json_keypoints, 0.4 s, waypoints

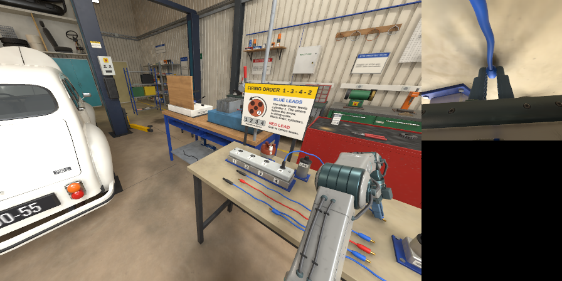R 378 -551 21, -40 -24 -89, 50 -87 0, 14. Base. Camera 15 146 536, 90 -3 -43, -4 -100 0
{"arm": {"points": [425.7, -522.6, 127.3, 369.1, -536.2, 20.9, 386.2, -565.7, 21.1]}, "base": [0.0, 0.0, 0.000]}

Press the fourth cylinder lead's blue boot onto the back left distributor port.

{"arm": {"points": [426.4, -522.6, 138.0, 373.0, -542.2, 31.8, 383.2, -559.8, 31.9]}, "base": [0.1, 0.0, 0.000]}
